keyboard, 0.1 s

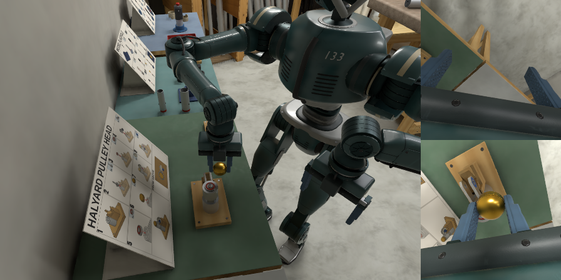R 16 572 483, 0 100 2, 100 0 -5, 39. L 264 532 342, 0 100 1, 66 1 -76, 110. Base. Camera 746, -1 69 72, 100 2 0

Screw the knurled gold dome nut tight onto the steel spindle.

R> a8 f1 s9 q3 x9
